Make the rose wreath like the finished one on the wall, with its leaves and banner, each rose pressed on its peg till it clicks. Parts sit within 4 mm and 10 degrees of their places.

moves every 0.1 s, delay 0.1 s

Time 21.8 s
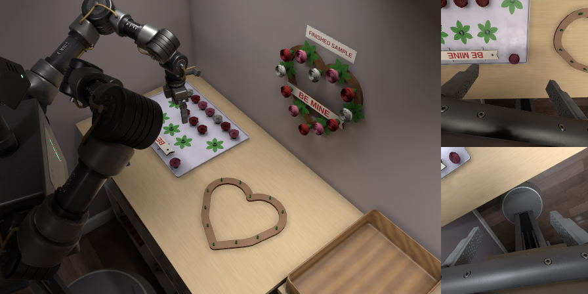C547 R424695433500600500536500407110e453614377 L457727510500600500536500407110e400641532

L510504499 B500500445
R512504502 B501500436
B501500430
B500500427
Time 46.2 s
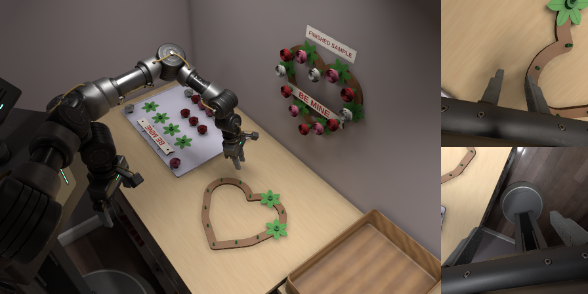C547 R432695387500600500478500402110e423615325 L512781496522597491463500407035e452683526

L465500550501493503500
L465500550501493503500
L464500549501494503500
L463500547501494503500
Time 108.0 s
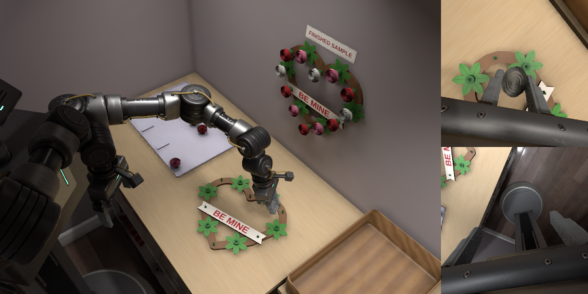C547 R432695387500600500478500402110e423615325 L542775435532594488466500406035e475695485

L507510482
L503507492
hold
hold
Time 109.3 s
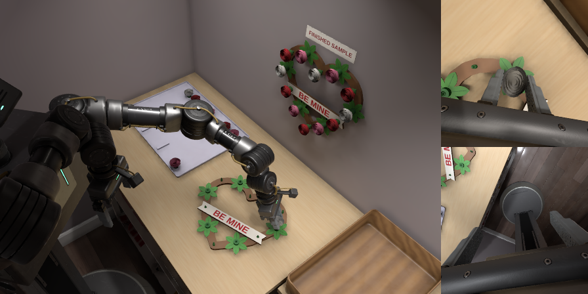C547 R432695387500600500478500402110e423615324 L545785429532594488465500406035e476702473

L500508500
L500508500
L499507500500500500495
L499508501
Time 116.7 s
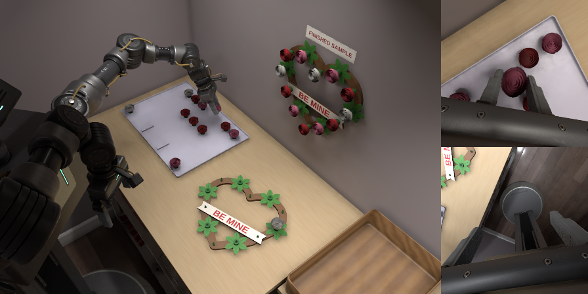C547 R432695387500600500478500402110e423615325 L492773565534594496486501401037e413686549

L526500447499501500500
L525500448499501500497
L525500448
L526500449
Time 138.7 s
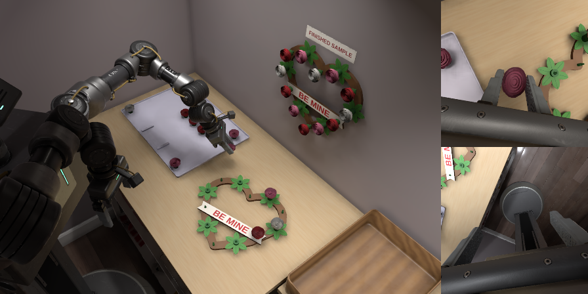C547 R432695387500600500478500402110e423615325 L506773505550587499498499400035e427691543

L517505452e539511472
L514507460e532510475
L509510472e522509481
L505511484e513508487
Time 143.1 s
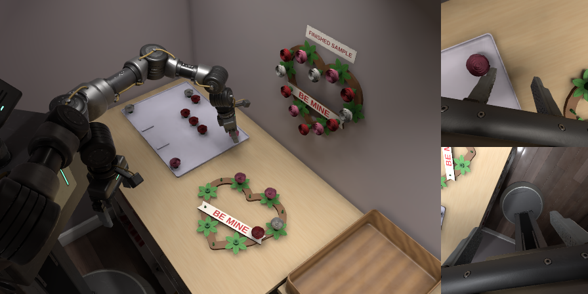C547 R432695387500600500478500402110e422615324 L510777532525597501507499400057e435691538

L496511540500498506500
L497514527501499504500
L498514514501500502500
L499509506
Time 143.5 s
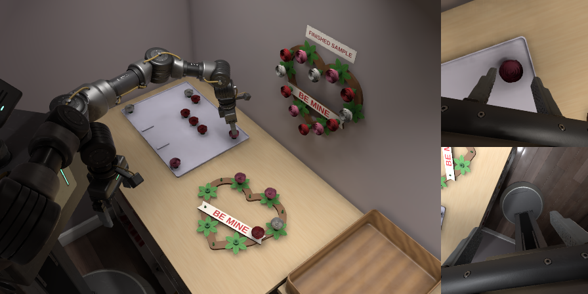C547 R432695387500600500478500402110e422615324 L509782546518598501509500400057e439692535

hold
hold
hold
hold
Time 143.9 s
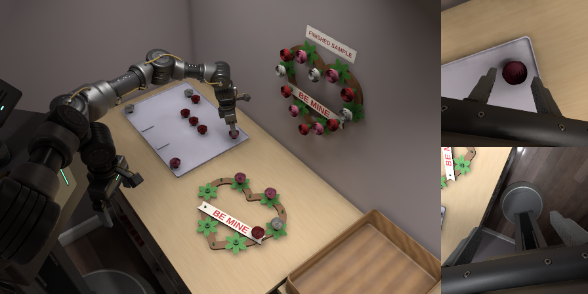C547 R432695387500600500478500402110e422615324 L508783547517598502509500400057e440694535

L501510499
L503520499
L502522499
L501516500500499500481
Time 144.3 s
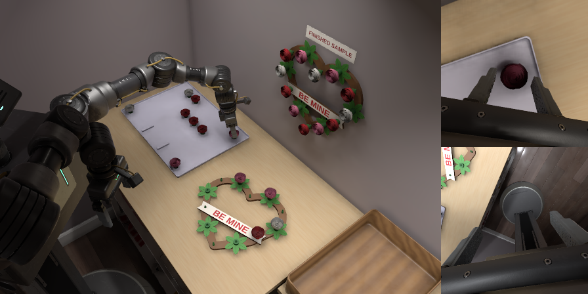C547 R432695387500600500478500402110e422615324 L509788547517598502509500400057e441696533

L500509500
L500504500500500500500
hold
hold
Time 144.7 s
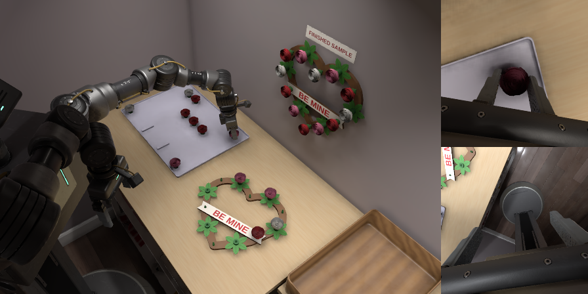C547 R432695387500600500478500402110e422615324 L509792547517598502509500400041e443698532

hold
hold
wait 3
L499487500500500500497
L499472498e494482508
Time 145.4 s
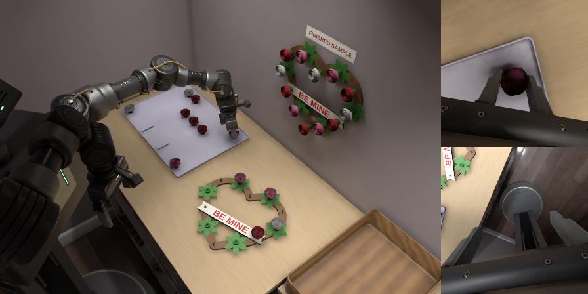C547 R432695387500600500478500402110e422615324 L509792546517598502509500400039e443698532

L500460488500501500500
L500459475500502500500
L500469461500504500500
L500481450500505500500
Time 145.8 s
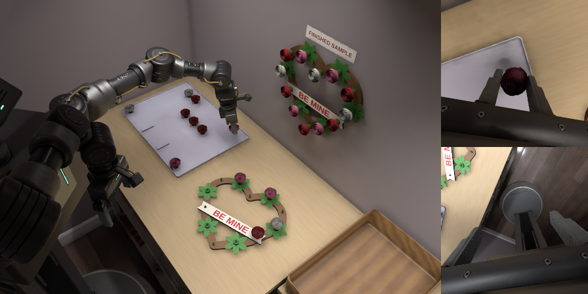C547 R432695387500600500478500402110e423615324 L509778542518598501508500400039e439691535

L500492444500505501500
L500498444500505501500
L500500443499505500497
L499500443499506500500e515499489
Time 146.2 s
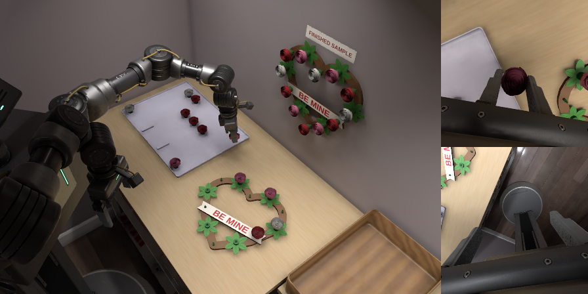C547 R432695387500600500478500402110e423615325 L509773521517598501501501400037e441690535

L499499444500506500500
L500499442500506500500
L500500443500505500500
L500501444499505501497
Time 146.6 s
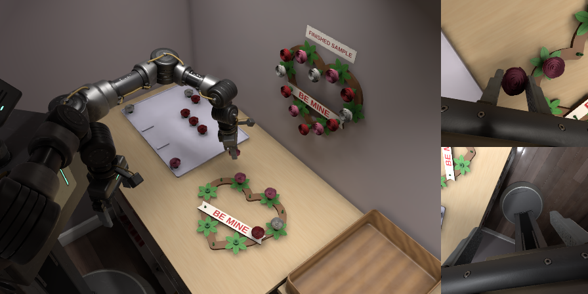C547 R432695387500600500478500402110e422615325 L509773498518598499493501400036e447690529

L500500444499505501500e525500474
L499500444500505500500e527495470
L499499444500506500500e526494469
L500500443500506500500e526493466
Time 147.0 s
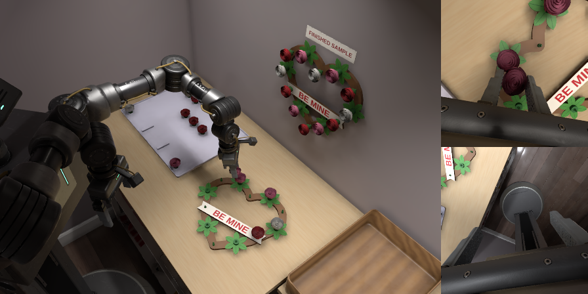C547 R432695387500600500478500402110e423615325 L508773475517599498486500401035e457690519

L500500443500505500500e525493464
L500499444500505500500
L500499445499505500500
L499500444499506500500
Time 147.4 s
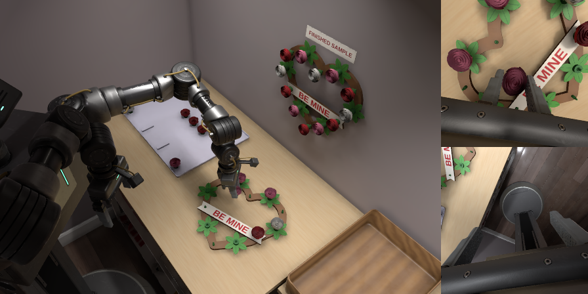C547 R432695387500600500478500402110e422615324 L508773452517599497478500402035e468688504

L499501443500506500500e520493452
L500502444500505500500e518492450
L500503450500504500500e513498456
L499507458500504500500e509506462
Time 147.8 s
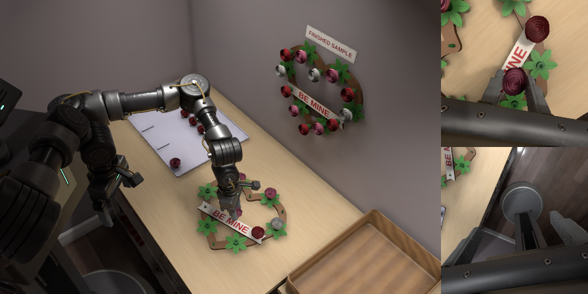C547 R432695387500600500478500402110e423615325 L508774429517599495471500404035e475687485

L499510471e505507474
L500511483500502500500
L500507493
hold
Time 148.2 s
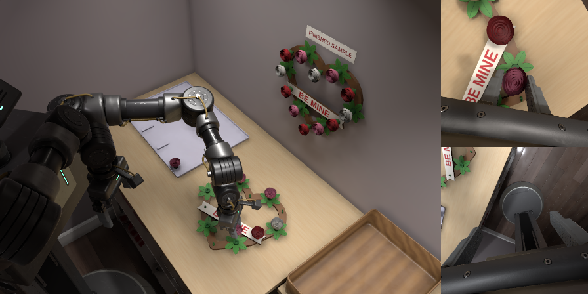C547 R432695387500600500478500402110e423615325 L508777416516599495467500406035e478689473

hold
hold
L500506500
L500512499
L500515499
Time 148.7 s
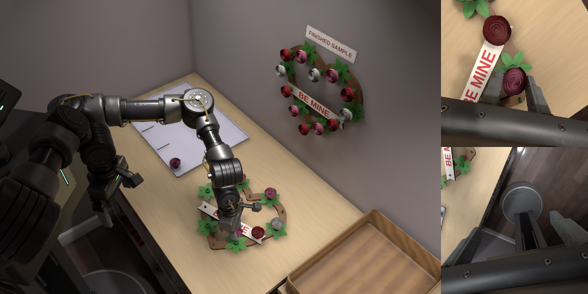C547 R432695387500600500478500402110e423615324 L508779415516599495467500406035e478690472

L500514499
L500513500
L500511500499500499495
L500510500
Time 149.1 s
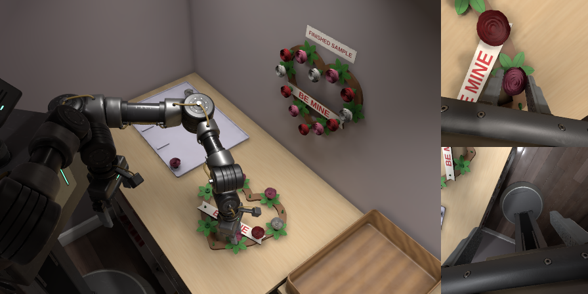C547 R432695387500600500478500402110e423615324 L508785415516599495467500406035e478694471

L499509501500500500500
L500509500
L500507500
L500507500500500500495
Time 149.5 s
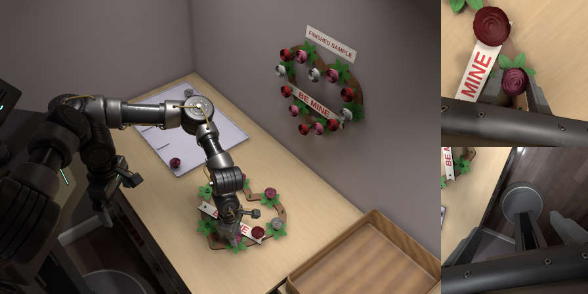C547 R432695387500600500478500402110e423615324 L508788415516598494467500406038e477696471

hold
L500507500501500501495
hold
hold
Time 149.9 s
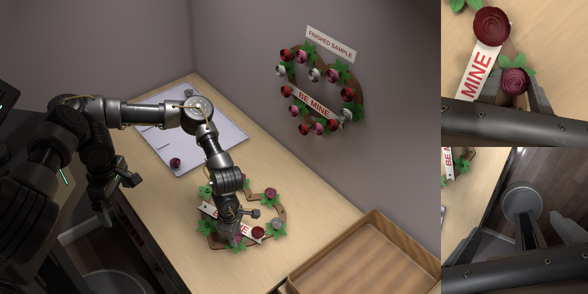C547 R431695387500600500478500402110e423615324 L508788415517598494467500406041e477696471

L500507500500500500505
hold
hold
L500503500
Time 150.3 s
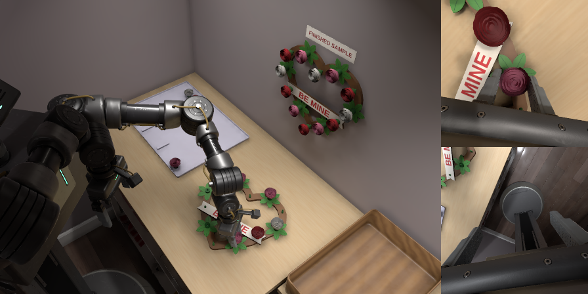C547 R431695387500600500478500402110e423615325 L508788415517598494466500406043e477697471

L499500500500500501511
hold
L500495500
L500483502
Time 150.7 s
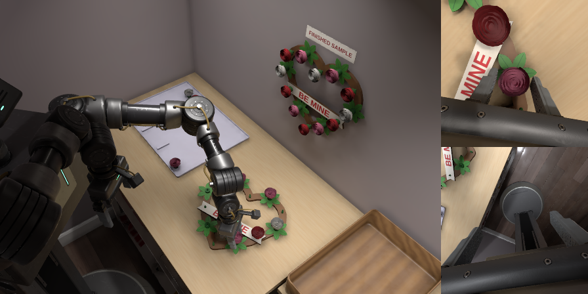C547 R432695387500600500478500402110e423615324 L508788415516599494466500406054e477697472

L501472507e501479509
L504473525500502499500
L506482544499505497503
L506491557499506497500
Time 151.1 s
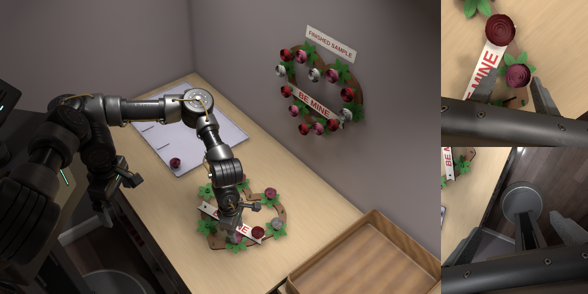C547 R432695387500600500478500402110e423615324 L509779419517598494466500406054e477690476

L504495560498506497500
L500497560498506497500e476495557
L497498558498506497500e473494554
L493499556499507497500
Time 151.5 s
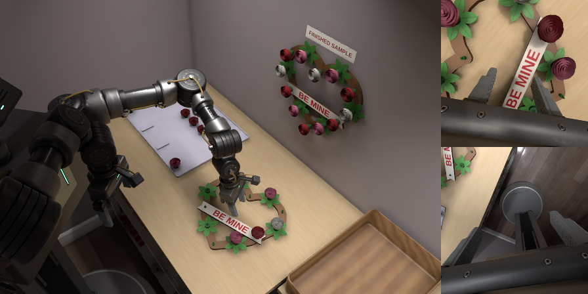C547 R432695387500600500478500402110e423615324 L510777443521597490458500409057e470688500

L489500557499507496500
L485500556498507496500
L481500555497507496500
L476499552497508496500
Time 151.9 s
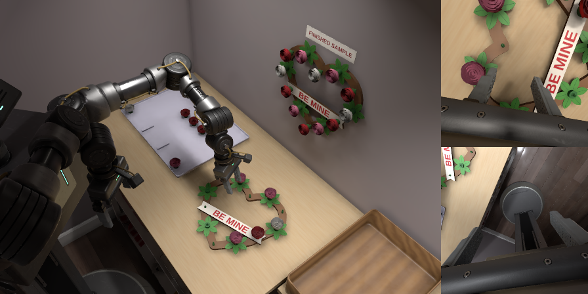C547 R432695387500600500478500402110e423615324 L506776466525596486449500414057e455687521

L472499550498508496500
L467499547498508497500
L462500544497508497500
L458500539497508496500
